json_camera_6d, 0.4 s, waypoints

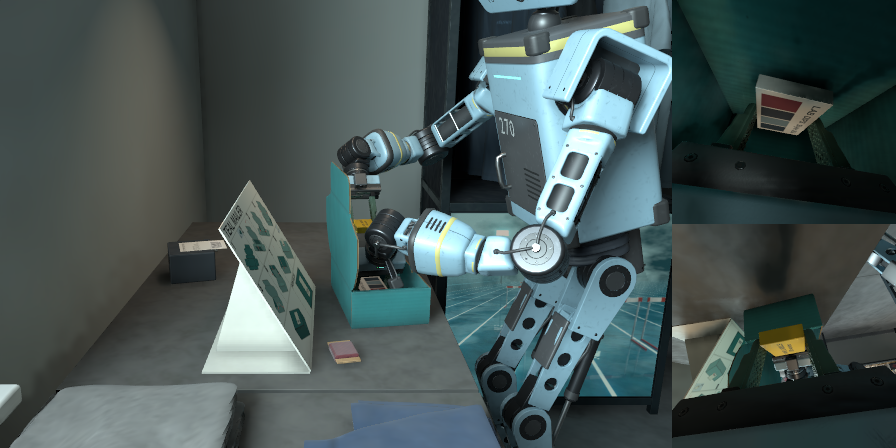R 68 -12 1612, 9 88 -47, 99 -3 14, 48. L 83 139 1457, -10 60 80, -99 4 -16, 64. Base. Camera 540, 1 -97 -26
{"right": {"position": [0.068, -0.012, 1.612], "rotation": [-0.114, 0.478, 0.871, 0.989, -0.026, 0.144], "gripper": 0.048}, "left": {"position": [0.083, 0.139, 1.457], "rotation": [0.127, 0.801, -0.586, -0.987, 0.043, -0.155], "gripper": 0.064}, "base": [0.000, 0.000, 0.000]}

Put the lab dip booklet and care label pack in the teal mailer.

{"right": {"position": [0.068, -0.012, 1.612], "rotation": [-0.114, 0.478, 0.871, 0.989, -0.026, 0.144], "gripper": 0.040}, "left": {"position": [0.082, 0.147, 1.463], "rotation": [0.121, 0.803, -0.583, -0.987, 0.034, -0.157], "gripper": 0.079}, "base": [0.000, 0.000, 0.000]}
